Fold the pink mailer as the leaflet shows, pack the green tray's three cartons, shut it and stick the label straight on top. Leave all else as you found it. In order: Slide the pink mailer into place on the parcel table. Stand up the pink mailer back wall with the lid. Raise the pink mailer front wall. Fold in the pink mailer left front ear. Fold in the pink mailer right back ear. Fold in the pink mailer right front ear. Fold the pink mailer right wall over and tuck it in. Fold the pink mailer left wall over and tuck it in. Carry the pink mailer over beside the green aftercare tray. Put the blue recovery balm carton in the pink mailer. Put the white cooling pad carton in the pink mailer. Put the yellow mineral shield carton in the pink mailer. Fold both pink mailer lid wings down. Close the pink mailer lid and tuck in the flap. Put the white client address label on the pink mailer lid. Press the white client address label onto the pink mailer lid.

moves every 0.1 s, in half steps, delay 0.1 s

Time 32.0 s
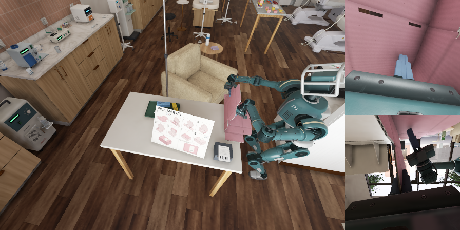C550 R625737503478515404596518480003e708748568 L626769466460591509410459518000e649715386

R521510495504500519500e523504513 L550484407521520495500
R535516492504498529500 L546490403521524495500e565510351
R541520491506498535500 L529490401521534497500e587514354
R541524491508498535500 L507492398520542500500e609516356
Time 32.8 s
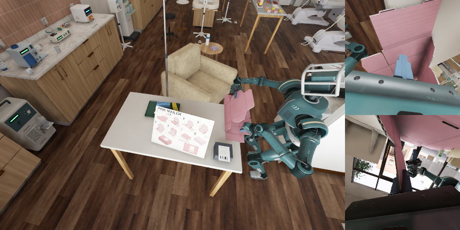C550 R638742500471513405580558484003e723753573 L635763426478584550424453545000e681719332

R529538494506498533500 L438496478526498487500
R523532497505500525500 L422498508527478479500
R498506500500500496500 L410500525525470475500
R473482505496500465500 L402500530523470477500
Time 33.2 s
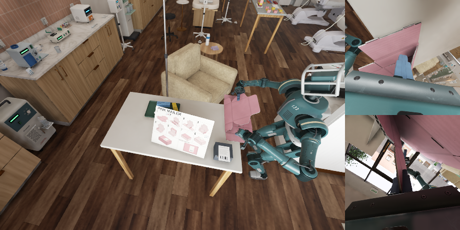C550 R644748499468509406562577487003e732758573 L621762420485573566421451537000e683722331

R457470509492500451500 L398504528516482486500e439508551
R450470510492500449500 L406504523509494493500
R448474510492500449500 L442502515504498499500
R448478510492502449500 L481502510504498500500
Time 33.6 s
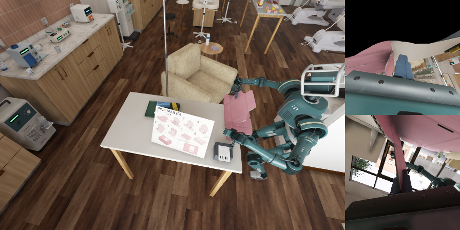C550 R637742500473513405582554484003e721754573 L600762426484566573411458519000e670724342

R446484511492502449500 L493502525511498493500
R444488511492502449500 L492504545520500484500
R442494513492502449500 L496504536516500488500
R446498511492502455500
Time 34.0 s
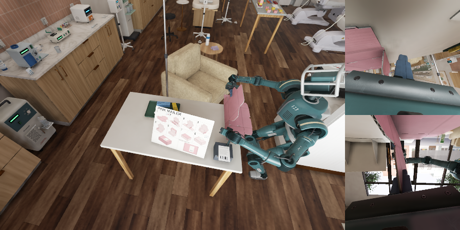C550 R626737502478515404596519481003e708748568 L597762432487561579409462514000e666727346

R467502508496502471500
L500502500
hold
R500504500
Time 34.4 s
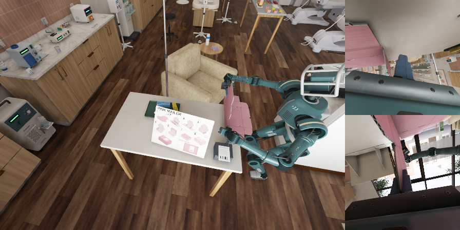C550 R618736504481515403598497481003e701745564 L596763433488559580408463513000e665728347

L503500504
L516502520500498500500
L530504532500496502500
L549502526495496505500
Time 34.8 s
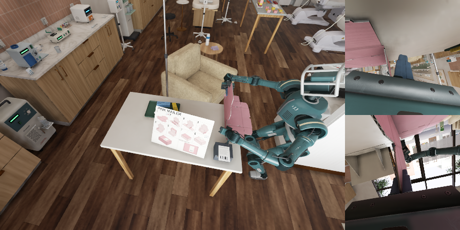C550 R618736504481516403598497480003e701745564 L598763435487559580408463513000e666728347

L559502513490496515500
L558502505482496532500
L556502505472498549500e528458469
L545498512469510555500e514460484
